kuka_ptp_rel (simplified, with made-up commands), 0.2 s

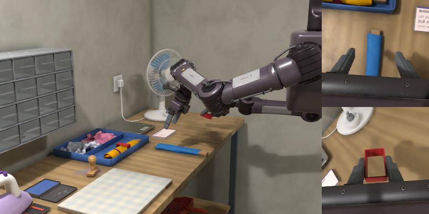R joints -7 25 -7 107 27 -51 -131, 563 -396 898, 73 -42 -54, -66 -65 -38, 38. L joints 65 4 -58 64 -82 -54 -51, 616 -26 944, 42 -2 -91, -4 -100 0, 77. Torso joints 758. Base. Camera 24 1420 1405, 39 -89 -24, -92 -40 -1

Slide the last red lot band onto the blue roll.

R: PTP_REL {A1 -4.89, A2 -6.95, A3 8.29, A4 4.57, A5 -10.83, A6 3.29, A7 10.56}
R: GRIP(34.7)
L: PTP_REL {A1 0.07, A2 -0.08, A3 0.01, A4 -0.11, A5 -0.05, A6 0.01, A7 0.01}
